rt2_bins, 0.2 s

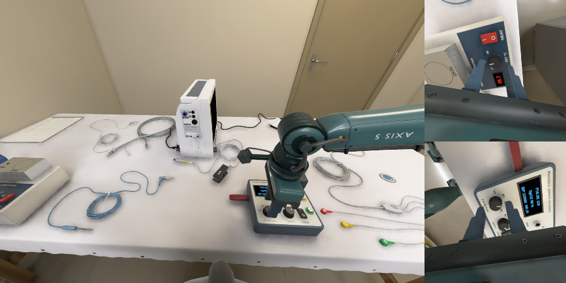R 340 -134 85, 0 0 -100, 99 -11 0, 36. L 330 618 110, 1 1 -100, -90 44 0, 36. Base. Camera 117 4 426, 82 4 -57, 5 -100 0

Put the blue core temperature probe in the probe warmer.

0 128 128 132 128 128 128 171 128 128 133 128 128 128 172 128 128 128
